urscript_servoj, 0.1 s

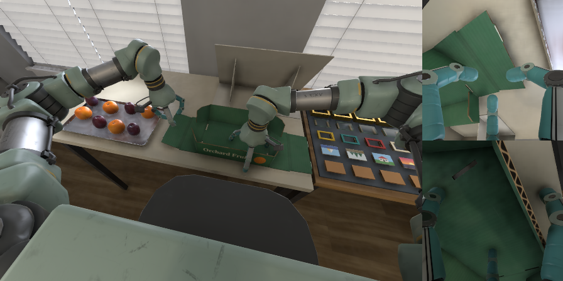R joints 94 21 -110 108 -118 85 124, 441 -57 13, 2 0 -100, -47 88 -1, 142, tips 0 -82 146, 70 41 146, -71 41 146. L joints 76 51 -73 102 -126 110 103, 490 253 73, 0 -18 -98, 2 98 -18, 46, tips 0 30 133, 28 -16 133, -27 -16 132. Torso joints 258. Base. Head 12 54. Camera 91 16 525, 58 12 -81, 20 -98 0
servoj([1.6421, 0.3596, -1.9133, 1.8779, -2.0515, 1.4826, 2.1668]) # right
rq_move(0) # right
set_thumb([0.000, -0.082, 0.146]) # right
set_index([0.070, 0.041, 0.146]) # right
set_middle([-0.071, 0.041, 0.146]) # right
servoj([1.3331, 0.8881, -1.2755, 1.7752, -2.1988, 1.9186, 1.7928]) # left
rq_move(172) # left
set_thumb([0.000, 0.030, 0.133]) # left
set_index([0.028, -0.016, 0.133]) # left
set_middle([-0.027, -0.016, 0.132]) # left
set_torso([0.258])
set_base([0.000, 0.000, 0.0000])
set_head([0.2050, 0.9383])

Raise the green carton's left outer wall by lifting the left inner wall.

servoj([1.6045, 0.3532, -1.9271, 1.8416, -2.0519, 1.4596, 2.1464]) # right
rq_move(16) # right
set_thumb([0.000, -0.066, 0.151]) # right
set_index([0.055, 0.035, 0.151]) # right
set_middle([-0.061, 0.031, 0.150]) # right
servoj([1.3355, 0.8855, -1.2776, 1.7660, -2.1975, 1.9205, 1.7859]) # left
rq_move(169) # left
set_thumb([0.000, 0.032, 0.132]) # left
set_index([0.028, -0.015, 0.132]) # left
set_middle([-0.027, -0.015, 0.132]) # left
set_base([0.000, 0.000, 0.0003])
set_head([0.2037, 0.9380])
